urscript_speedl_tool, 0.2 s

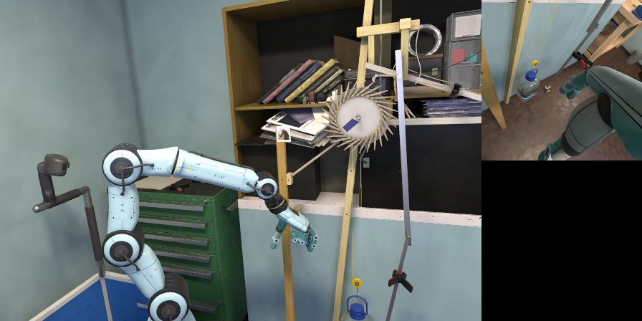R 133 575 1100, -16 98 10, 99 15 6, 108, tips 18 -8 148, 28 119 149, 8 118 149, -12 48 79, -26 46 71. Camera 1512, -2 23 97, 100 8 0

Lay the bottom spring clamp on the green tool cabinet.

speedl(in_tool([-0.110, 0.217, -0.002, -0.01, 0.01, 0.32]), a=5)
rq_move(12)
set_thumb([0.000, 0.000, 0.000])
set_index([0.000, 0.000, 0.000])
set_middle([0.000, 0.000, 0.000])
set_ring([0.000, 0.000, 0.000])
set_little([0.000, 0.000, 0.000])
